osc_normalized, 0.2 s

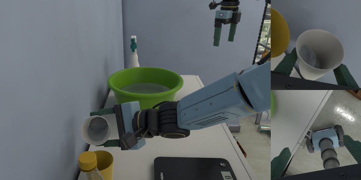R 420 41 1140, 0 0 -100, 0 -100 0, 110. L 418 672 1008, 84 45 -31, 43 -18 89, 68. Camera -11 919 1345, 68 -60 -42, -67 -74 -2

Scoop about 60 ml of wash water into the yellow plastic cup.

[0.000, 0.000, 0.000, 0.000, 0.000, 0.000, -1.00, -0.017, 0.013, 0.013, -0.082, -0.119, 0.013, -0.05]
